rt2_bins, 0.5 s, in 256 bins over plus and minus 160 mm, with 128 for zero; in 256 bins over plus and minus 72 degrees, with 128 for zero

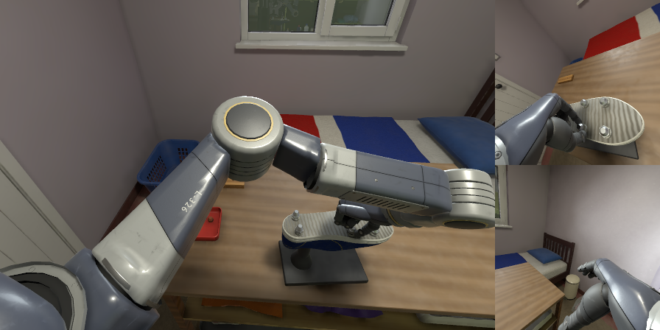R 302 -503 373, 61 8 -79, 60 -70 39, 96, tips 15 -12 123, 21 106 124, 4 106 125, -13 107 122, -28 104 102. L 494 -73 194, 0 0 -100, -57 -82 0, 4, tips 15 -33 125, 16 -60 126, 6 -44 73, -10 -40 66, -21 -39 59. Base. Head 22 39. Camera 112 28 636, 72 29 -63, 37 -93 0

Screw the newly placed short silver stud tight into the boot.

0 128 128 128 128 128 128 0 128 128 128 128 128 128 128 128 128 128 128 128 128 128 128 128 128 127 128 128 25 255 128 125 127 128 131 127 128 128 125 128 128 125 128 128 126 128 128 128 128 128
